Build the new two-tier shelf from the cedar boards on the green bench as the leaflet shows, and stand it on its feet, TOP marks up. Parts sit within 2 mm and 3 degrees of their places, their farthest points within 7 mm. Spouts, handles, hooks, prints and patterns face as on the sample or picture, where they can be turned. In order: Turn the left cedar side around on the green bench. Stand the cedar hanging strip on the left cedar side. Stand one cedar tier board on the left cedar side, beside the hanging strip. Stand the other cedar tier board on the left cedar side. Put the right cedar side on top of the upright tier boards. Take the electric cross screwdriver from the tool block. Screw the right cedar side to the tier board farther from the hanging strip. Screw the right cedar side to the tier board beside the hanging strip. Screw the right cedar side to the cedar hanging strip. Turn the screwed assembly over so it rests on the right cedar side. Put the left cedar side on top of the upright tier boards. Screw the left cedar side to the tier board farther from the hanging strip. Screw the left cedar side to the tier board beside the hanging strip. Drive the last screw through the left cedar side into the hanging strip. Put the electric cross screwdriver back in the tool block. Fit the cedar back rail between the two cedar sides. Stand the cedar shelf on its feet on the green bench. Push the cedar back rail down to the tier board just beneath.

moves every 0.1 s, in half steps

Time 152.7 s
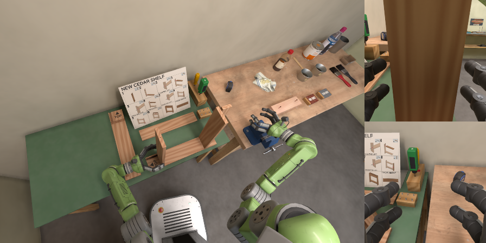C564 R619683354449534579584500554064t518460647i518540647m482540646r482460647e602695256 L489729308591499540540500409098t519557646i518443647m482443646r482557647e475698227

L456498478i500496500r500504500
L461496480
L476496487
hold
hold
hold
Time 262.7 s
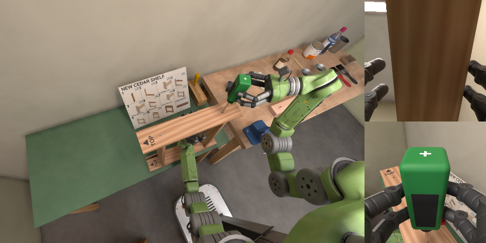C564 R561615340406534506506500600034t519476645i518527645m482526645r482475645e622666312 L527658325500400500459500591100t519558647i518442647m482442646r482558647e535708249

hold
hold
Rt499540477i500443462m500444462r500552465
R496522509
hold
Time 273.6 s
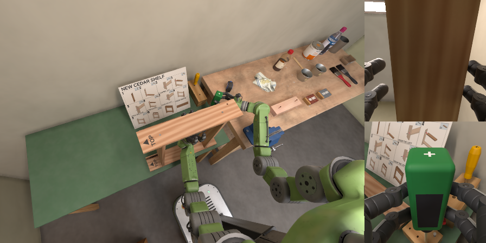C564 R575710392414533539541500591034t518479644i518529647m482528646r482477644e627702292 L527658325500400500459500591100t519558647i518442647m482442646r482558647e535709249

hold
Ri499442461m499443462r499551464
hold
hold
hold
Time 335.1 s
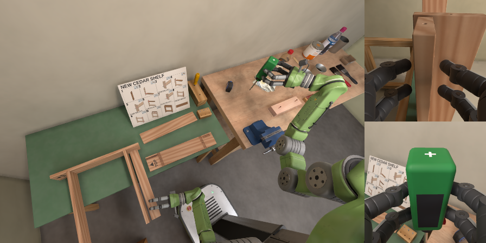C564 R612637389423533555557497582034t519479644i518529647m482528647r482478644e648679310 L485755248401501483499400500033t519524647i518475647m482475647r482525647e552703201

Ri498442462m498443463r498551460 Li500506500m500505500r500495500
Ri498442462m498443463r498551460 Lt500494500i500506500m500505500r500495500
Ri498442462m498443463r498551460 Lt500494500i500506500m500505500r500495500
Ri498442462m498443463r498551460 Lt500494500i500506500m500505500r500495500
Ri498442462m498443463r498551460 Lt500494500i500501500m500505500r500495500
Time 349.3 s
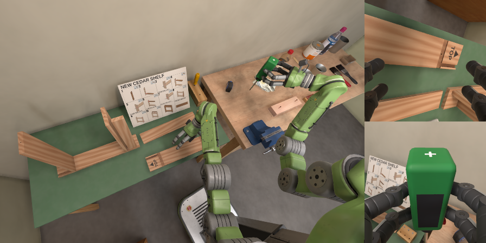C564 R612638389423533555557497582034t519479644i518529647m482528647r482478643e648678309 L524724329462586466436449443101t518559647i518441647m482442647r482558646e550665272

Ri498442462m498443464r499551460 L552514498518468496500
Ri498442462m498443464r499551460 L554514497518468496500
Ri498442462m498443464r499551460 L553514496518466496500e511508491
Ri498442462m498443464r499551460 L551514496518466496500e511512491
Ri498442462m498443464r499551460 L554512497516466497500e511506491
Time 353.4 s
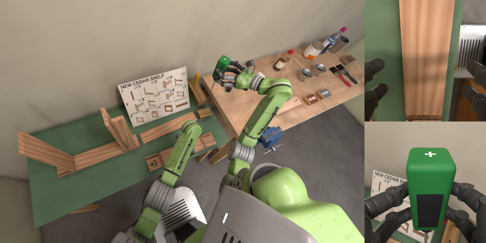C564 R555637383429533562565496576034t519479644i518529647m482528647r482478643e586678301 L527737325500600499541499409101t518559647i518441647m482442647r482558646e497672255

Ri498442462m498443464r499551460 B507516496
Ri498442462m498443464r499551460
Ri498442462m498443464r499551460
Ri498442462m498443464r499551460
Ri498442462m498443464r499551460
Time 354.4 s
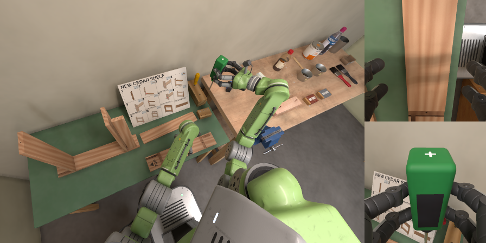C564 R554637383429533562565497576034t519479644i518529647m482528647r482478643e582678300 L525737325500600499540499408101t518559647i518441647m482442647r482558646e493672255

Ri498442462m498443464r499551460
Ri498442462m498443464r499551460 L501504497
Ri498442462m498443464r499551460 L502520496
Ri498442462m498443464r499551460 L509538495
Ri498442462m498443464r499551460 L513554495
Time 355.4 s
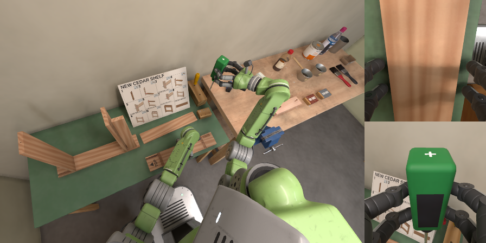C564 R554637383429533562565497576034t519479644i518529647m482528647r482478643e582678300 L528754325500600499540499408101t518559647i518441647m482442647r482558646e495678256

Ri498442462m498443464r499551460 L498510497
Ri498442462m498443464r499551460 L498502497
Ri498442462m498443464r499551460
Ri498442462m498443464r499551460
Ri498442462m498443464r499551460
Ri498442462m498443464r499551460
Ri498442462m498443464r499551460 Lm500500499
Ri498442462m498443464r499551460
Ri498442462m498443464r499551460
Ri498442462m498443464r499551460
Ri498442462m498443464r499551460
Ri498442462m498443464r499551460 Lt500499500i500501500m500503501r500499500
Ri498442462m498443464r499551460 Lt500495500i500505500m500507501r500495500
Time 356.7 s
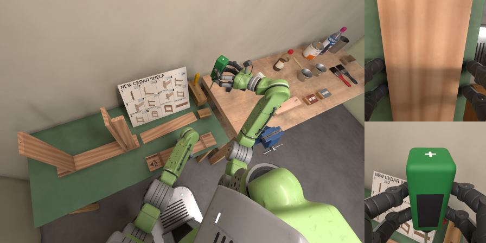C564 R554637383429533562565497576034t519479644i518529647m482528647r482478643e582678300 L528756325500600499540499408101t518558647i518441647m482442646r482558646e495679256

Ri498442462m498443464r499551460
Ri498442462m498443464r499551460 Lt500496500i500505500m500505500r500495500
Ri498442462m498443464r499551460 L498500497t500498500i500505500m500505500r500495500
Ri498442462m498443464r499551460 Li500505500m500500499r500495500
Ri498442462m498443464r499551460 Lt500498500i500505500m500499500r500494500
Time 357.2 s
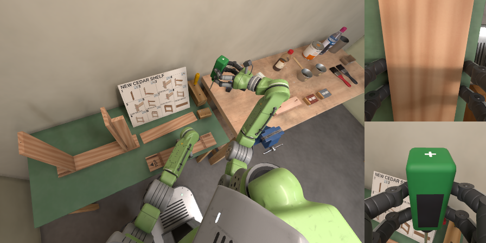C564 R554637383429533562565497576034t519479644i518529647m482528647r482478643e582678300 L528756325500600500540500408090t518553647i518447646m482448647r482552646e495679256

Ri498442462m498443464r499551460 Lt500497500i500501500r500499500
Ri498442462m498443464r499551460 Lt500496500
Ri498442462m498443464r499551460 Lt500496500
Ri498442462m498443464r499551460
Ri498442462m498443464r499551460 Lt500492500i500516500m500516500r500485500
Ri498442462m498443464r499551460 Lt500478498i500537496m500537496r500464495
Ri498442462m498443464r499551460 Lt500465493i500554486m500554487r500448486
Ri498442462m498443464r499551460 Lt500464493i500555486m500553487r500447485
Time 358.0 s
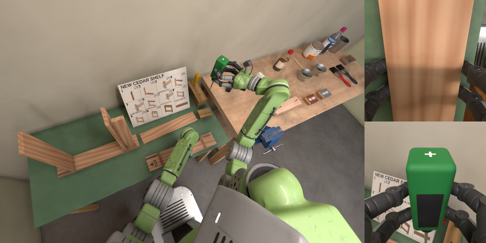C564 R554637383429533562565497576034t519479644i518529647m482528647r482478643e582678300 L528756325500600500540500408082t518548646i518450646m482450646r482548646e495679256

Ri498442462m498443464r499551460
Ri498442462m498443464r499551460
Ri498442462m498443464r499551460
Ri498442462m498443464r499551460
Ri498442462m498443464r499551460
Ri498442462m498443464r499551460
Ri498442462m498443464r499551460 L498484497
Ri498442462m498443464r499551460 L499462494
Ri498442462m498443464r499551460 L496434489502500499500
Ri498442462m498443464r499551460 L492416470
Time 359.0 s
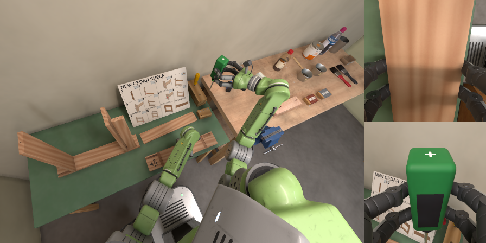C564 R554638383429533562565497576034t519479644i518529647m482528647r482478643e582678300 L528749324500600500540500408082t518548646i518450646m482450647r482548646e494677254

Ri498442462m498443464r499551460 L486410457
Ri498442462m498443464r499551460 L484414449e484480461
Ri498442462m498443464r499551460 L486430453e485492467
Ri498442462m498443464r499551460 L490446464e491498477
Ri498442462m498443464r499551460 L494468478e497498490
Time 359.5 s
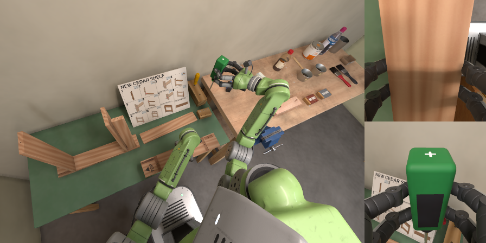C564 R554637383429533562565497576034t519479644i518529647m482528647r482478643e582678300 L524730313501600501540500408082t518548646i518450646m482450647r482548646e489674244

Ri498442462m498443464r499551460 L498484492
Ri498442462m498443464r499551460
Ri498442462m498443464r499551460
Ri498442462m498443464r499551460
Ri498442462m498443464r499551460 L499490503504504500500
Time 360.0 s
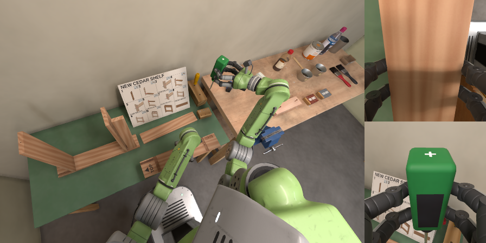C564 R554638383429533562565497576034t519479644i518529647m482528647r482478643e582678300 L524728312500600500540500408082t518548646i518450646m482450647r482548646e489673243

Ri498442462m498443464r499551460 L503482512511510498500
Ri498442462m498443464r499551460 L506472526518516494500
Ri498442462m498443464r499551460 L510464536523522491500
Ri498442462m498443464r499551460 L511460542525524492500
Ri498442462m498443464r499551460 L511458542526526494500
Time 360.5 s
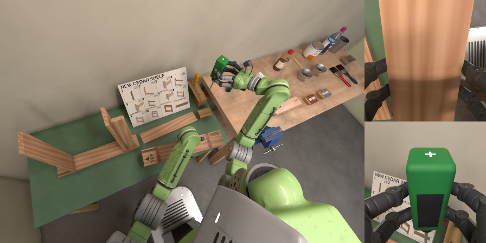C564 R554637383429533562565497576034t519479644i518529647m482528647r482478643e582678300 L527721321506599515526513404082t518548646i518450646m482450647r482548646e489675243

Ri498442462m498443464r499551460 L507456543529526494500
Ri498442462m498443464r499551460 L503450540529524494500
Ri498442462m498443464r499551460 L499448538530522496500
Ri498442462m498443464r499551460 L496444537531522498500
Ri498442462m498443464r499551460 L494444536532520500500
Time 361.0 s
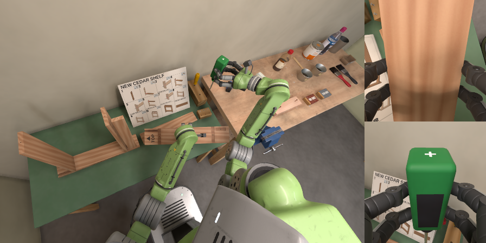C564 R554637383429533562565497576034t519479644i518529647m482528647r482478643e582678300 L528709333516591538505538408082t518548646i518450646m482450647r482548646e487678243

Ri498442462m498443464r499551460 L493444535533520501500
Ri498442462m498443464r499551460 L487440533533518501500
Ri498442462m498443464r499551460 L482434532534516503500
Ri498442462m498443464r499551460 L480432528535514505500
Ri498442462m498443464r499551460 L477434528536512506500
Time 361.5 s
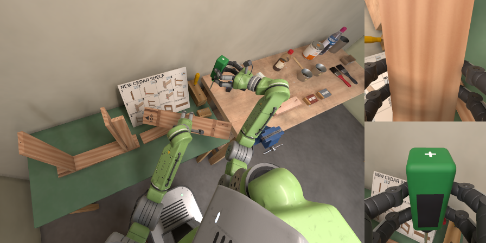C564 R554637383429533562565497576034t519479644i518529647m482528647r482478643e582678300 L525694343522578559491562422082t518548646i518450646m482450647r482548646e485680241

Ri498442462m498443464r499551460 L471430526536510506500
Ri498442462m498443464r499551460 L468426524537508508500
Ri498442462m498443464r499551460 L462426522536506509500
Ri498442462m498443464r499551460 L461428521536506509500
Ri498442462m498443464r499551460 L456424519537504511500
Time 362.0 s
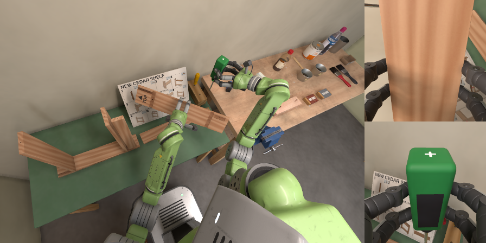C564 R554637383429533562565497576034t519479644i518529647m482528647r482478643e582678300 L517675351523557579480582447082t518548646i518450646m482450647r482548646e483683240

Ri498442462m498443464r499551460 L451422515538500513500
Ri498442462m498443464r499551460 L446422511538496513500
Ri498442462m498443464r499551460 L443422510537496511500
Ri498442462m498443464r499551460 L440422508535494512500
Ri498442462m498443464r499551460 L436422505536490514500
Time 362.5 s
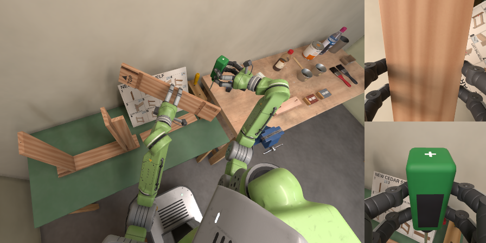C564 R554637383429533562565497576034t519479644i518529647m482528647r482478643e582678300 L501652357517527595469593479082t518548646i518450646m482450647r482548646e480685239

Ri498442462m498443464r499551460 L433422500536488514500
Ri498442462m498443464r499551460 L429424498533488513500
Ri498442462m498443464r499551460 L425426495533486513500
Ri498442462m498443464r499551460 L424426494533484513500
Ri498442462m498443464r499551460 L422428490532482511500
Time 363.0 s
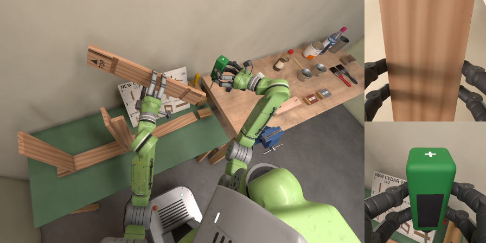C564 R554637383429533562565497576034t519479644i518529647m482528647r482478643e582678300 L482632358503498600458591504082t518548646i518450646m482450647r482548646e477687240

Ri498442462m498443464r499551460 L420430487534482510500
Ri498442462m498443464r499551460 L417434482532480511500
Ri498442462m498443464r499551460 L415436478531478509500
Ri498442462m498443464r499551460 L414436476531478509500
Ri498442462m498443464r499551460 L413442475531480509500
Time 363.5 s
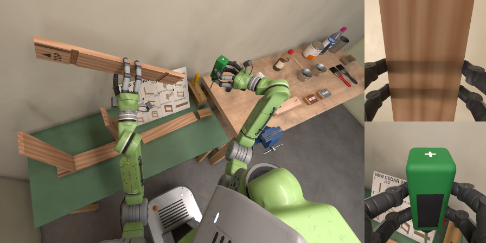C564 R554637383429533562565497576034t519479644i518529647m482528647r482478643e582678300 L459613354487469594447582520082t518548646i518450646m482450647r482548646e473689242

Ri498442462m498443464r499551460 L410446470532480507500
Ri498442462m498443464r499551460 L410450465532478507500
Ri498442462m498443464r499551460 L408454462532478507500
Ri498442462m498443464r499551460 L408460459532480507500
Ri498442462m498443464r499551460 L406468455534482506500
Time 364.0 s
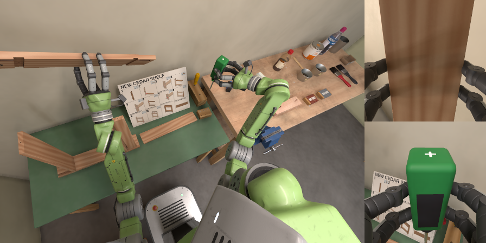C564 R554637383429533562565497576034t519479644i518529647m482528647r482478643e582678300 L437601346475445579438572531082t518548646i518450646m482450647r482548646e467691244

Ri498442462m498443464r499551460 L407476453535484507500
Ri498442462m498443464r499551460 L407488448536488506500
Ri498442462m498443464r499551460 L409498445536490506500
Ri498442462m498443464r499551460 L412512441536494506500
Ri498442462m498443464r499551460 L417524438537498508500
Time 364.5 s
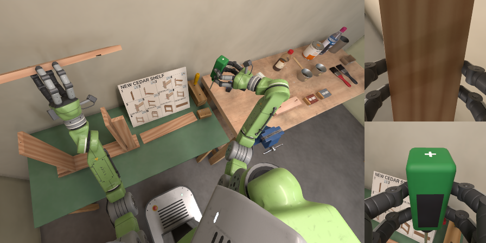C564 R554637383429533562565497576034t519479644i518529647m482528647r482478643e582678300 L411598331472419551428553545082t518548646i518450646m482450647r482548646e459694245

Ri498442462m498443464r499551460 L430542441537504508500
Ri498442462m498443464r499551460 L444556445536510509500
Ri498442462m498443464r499551460 L461570449532516511500
Ri498442462m498443464r499551460 L475578454530520512500
Ri498442462m498443464r499551460 L491584461528524512500
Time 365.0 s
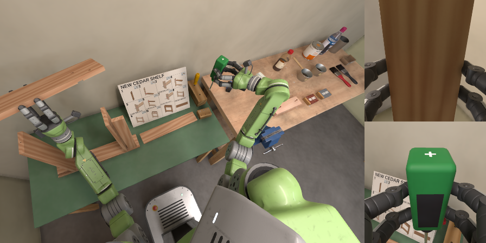C564 R554637383429533562565497576034t519479644i518529647m482528647r482478643e582678300 L398613316485405526430529565082t518548646i518450646m482450647r482548646e453699243

Ri498442462m498443464r499551460 L504586467525528511500
Ri498442462m498443464r499551460 L517586474522530513500
Ri498442462m498443464r499551460 L527584479520532514500
Ri499442462m498443464r499551460 L534584487517532513500
Ri499442462m498443464r499551460 L537582496514532512500
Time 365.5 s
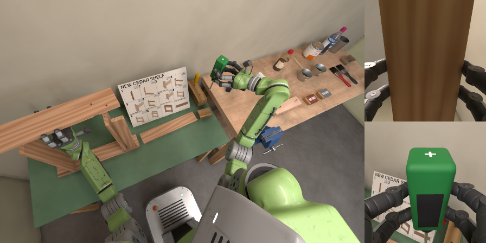C564 R554637383429533562565497576034t519479644i518529647m482528647r482478643e582678300 L403636309501400509448507585082t518548646i518450646m482450647r482548646e452702244

Ri499442462m498443464r499551460 L522568513511524510500
Ri499442462m498443464r499551460 L502548531506512506500
Ri499442462m498443464r499551460 L492528537
Ri499442462m498443464r499551460 L491518531498502501500
Ri499442462m498443464r499551460 L494508517
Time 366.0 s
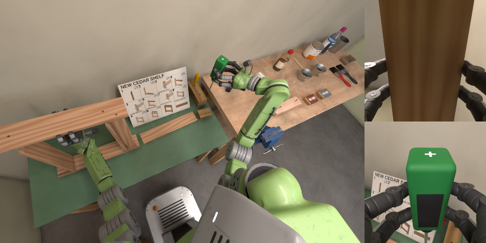C564 R554638383429533562565497576034t519479644i518529647m482528647r482478643e582678300 L405649316506400504458501591082t518548646i518450646m482450647r482548646e447699253

Ri499442462m498443464r499551460
Ri499442462m498443464r499551460
Ri499442462m498443464r499551460
Ri499442462m498443464r499551460
Ri499442462m498443464r499551460
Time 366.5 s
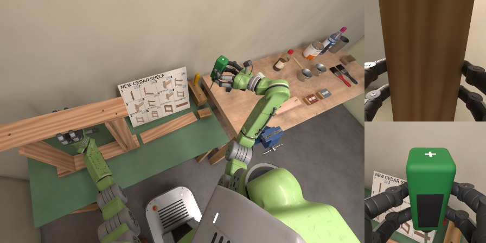C564 R554637383429533563565497576034t519479644i518529647m482528647r482478643e582678300 L404650317507400504458501591082t518548646i518450646m482450647r482548646e446698254

Ri499442462m498443464r499551460 L498498497
Ri499442462m498443464r499551460 L496504493
Ri499442462m498443464r499551460 L497510490503500501500
Ri499442462m498443464r499551460 L498510492
Ri499442462m498443464r499551460 L500506496
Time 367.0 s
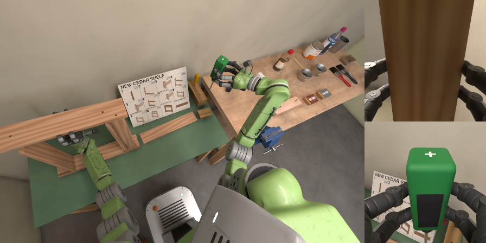C564 R554637383429533562565497576034t519479644i518529647m482528647r482478643e582678300 L404652316507400503458500591082t518548646i518450646m482450647r482548646e446698254

Ri499442462m498443464r499551460
Ri499442462m499443464r499551460
Ri499442462m499443464r499551460
Ri499442462m499443464r499551460
Ri499442462m499443464r499551460
Ri499442462m499443464r499551460
Ri499442462m499443464r499551460
Ri499442462m499443464r499551460 L501496495
Ri499442462m499443464r499551460
Ri499442462m499443464r499551460
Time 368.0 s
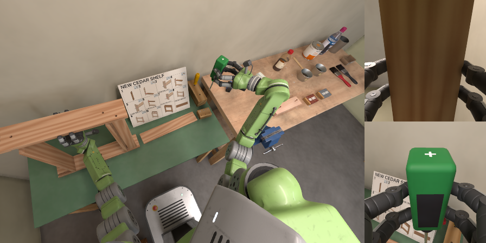C564 R554637383429533562565497576034t519479644i518529647m482528647r482478643e582678300 L404653316507400503458500591082t518548646i518450646m482450647r482548646e446698254

Ri499442462m499443464r499551460
Ri499442462m499443464r499551460
Ri499442462m499443464r499551460 L502496496500498500500
Ri499442462m499443464r499551460 L507498496
Ri499442462m499443464r499551460 L507502496
Ri499442462m499443464r499551460 L502508496
Ri499442462m499443464r499551460 L501506495
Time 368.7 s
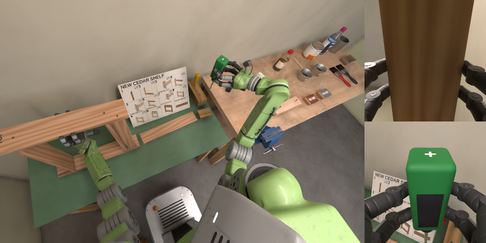C564 R554637383429533562565497576034t519479644i518529647m482528647r482478643e582678300 L405654316507400503457500591082t518548646i518450646m482450647r482548646e446698254

Ri499442462m499443464r499551460 L501502495
Ri499442462m499443464r499551460 L503498494
Ri499442462m499443464r499551460
Ri499442462m499443464r499551460 L501496495
Ri499442462m499443464r499551460 L500496496
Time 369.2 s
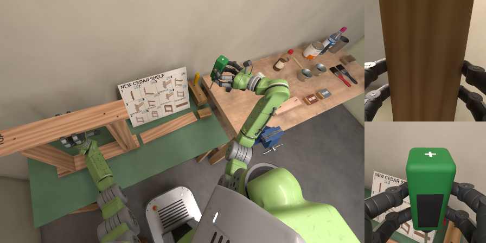C564 R554637383429533562565497576034t519479644i518529647m482528647r482478643e582678300 L405654316506400503458500591082t518548646i518450646m482450647r482548646e447699254

Ri499442462m499443464r499551460
Ri499442462m499443464r499551460
Ri499442462m499443464r499551460
Ri499442462m499443464r499551460
Ri499442462m499443464r499551460
Ri499442462m499443464r499551460 L498496497
Ri499442462m499443464r499551460 L497498495
Ri499442462m499443464r499551460 L497500495
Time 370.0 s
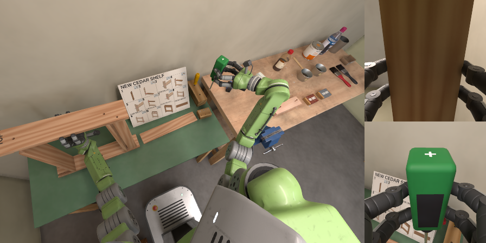C564 R554637383429533562565497576034t519479644i518529647m482528647r482478643e582678300 L404654315507400503458500591082t518548646i518450646m482450647r482548646e446698254

Ri499442462m499443464r499551460 L500502496499500498500
Ri499442462m499443464r499551460 L500504496500500496500
Ri499442462m499443464r499551460 L502506496501500495500
Ri499442462m499443464r499551460 L502504496502500496500
Ri499442462m499443464r499551460 L501504497
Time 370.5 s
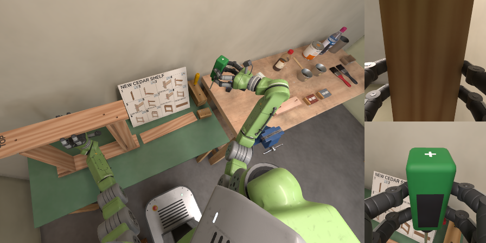C564 R554637383429533562565497576034t519479644i518529647m482528647r482478643e582678300 L404656315503400503458501591082t518548646i518450646m482450647r482548646e447699254

Ri499442462m499443464r499551460 L501502497502500499500
Ri499442462m499443464r499551460
Ri499442462m499443464r499551460
Ri499442462m499443464r499551460
Ri499442462m499443464r499551460
Ri499442462m499443464r499551460
Ri499442462m499443464r499551460 L501498497500500500500
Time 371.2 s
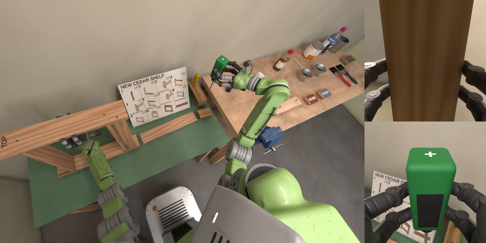C564 R554637383429533562565497576034t519479644i518529647m482528647r482478643e582678300 L404657315502400502458501591082t518548646i518450646m482450647r482548646e447699254

Ri499442462m499443464r499551460 L501500497502500499500
Ri499442462m499443464r499551460 L502502496
Ri499442462m499443464r499551460 L502500496502500499500
Ri499442462m499443464r499551460
Ri499442462m499443464r499551460
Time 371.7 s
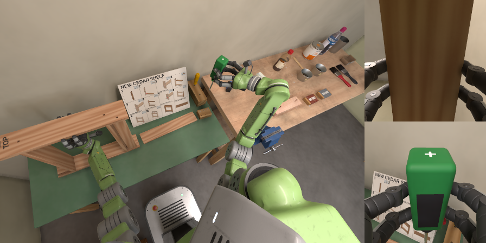C564 R554637383429533562565497576034t519479644i518529647m482528647r482478643e582678300 L404658315501400501458500591082t518548646i518450646m482450647r482548646e447699255

Ri499442462m499443464r499551460
Ri499442462m499443464r499551460
Ri499442462m499443464r499551460 L501496497
Ri499442462m499443464r499551460
Ri499442462m499443464r499551460
Ri499442462m499443464r499551460
Ri499442462m499443464r499551460
Ri499442462m499443464r499551460
Ri499442462m499443464r499551460 L501498497t500467495i500549489m500547490r500452488
Ri499442462m499443464r499551460 Lt500485499i500523498m500522498r500477498
Ri499442462m499443464r499551460 L501496497t500501500i500500501m500500501r500500501
Ri499442462m499443464r499551460 Lt500501500i500499500m500499500r500501500
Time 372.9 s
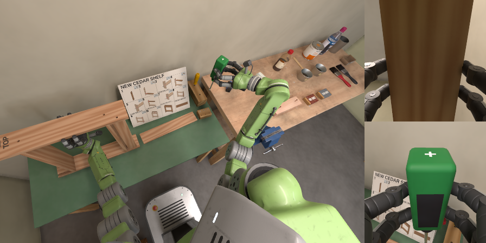C564 R554637383429533562565497576034t519479644i518529647m482528647r482478643e582678300 L404658316501400501458500591085t518550646i518448647m482448647r482550647e447698255

Ri499442462m499443464r499551460 Lt500501500i500499500m500499500r500501500
Ri499442462m499443464r499551460 Lt500501500i500499500m500499500r500501500
Ri499442462m499443464r499551460 Lt500503500i500497500m500497500r500503500
Ri499442462m499443464r499551460 Lt500511500i500491500m500490500r500510500
Ri499442462m499443464r499551460 Lt500510500m500491500
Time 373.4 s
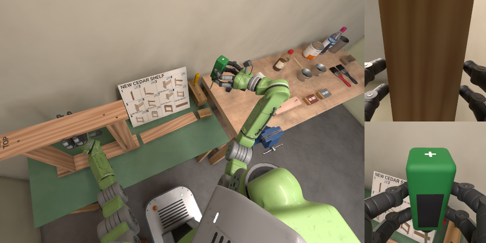C564 R554637383429533562565497576034t519479644i518529647m482528647r482478643e582678300 L404658316501400501458500591094t518554647i518444647m482444647r482554647e447698255

Ri499442462m499443464r499551460 Lt500506500i500496500m500495500r500506500
Ri499442462m499443464r499551460 Lm500500499
Ri499442462m499443464r499551460 Lm500501500
Ri499442462m499443464r499551460
Ri499442462m499443464r499551460
Ri499442462m499443464r499551460
Ri499442462m499443464r499551460
Ri499442462m499443464r499551460 L500498496
Ri499442462m499443464r499551460
Ri499442462m499443464r499551460
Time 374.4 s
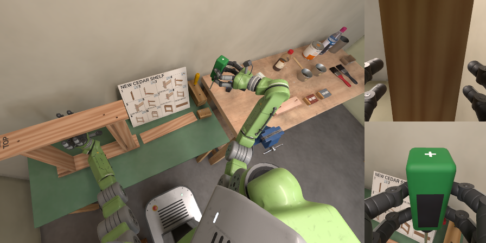C564 R554637383429533562565497576034t519479644i518529647m482528647r482478643e582678300 L404658316501400501458500591104t518560647i518440647m482440647r482560647e447698255

Ri499442462m499443464r499551460 L500508496
Ri499442462m499443464r499551460 L500520496
Ri499442462m499443464r499551460 L501530497
Ri499442462m499443464r499551460 L501532497
Ri499442462m499443464r499551460 L500532496
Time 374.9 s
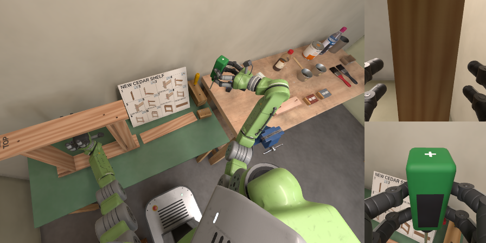C564 R554637383429533562565497576034t519479644i518529647m482528647r482478643e582678300 L404665315501400501458500591104t518560647i518440647m482440647r482560647e446697257

Ri499442462m499443464r499551460 L500528496
Ri499442462m499443464r499551460 L500518496
Ri499442462m499443464r499551460
Ri499442462m499443464r499551460
Ri499442462m499443464r499551460
Ri499442462m499443464r499551460
Ri499442462m499443464r499551460
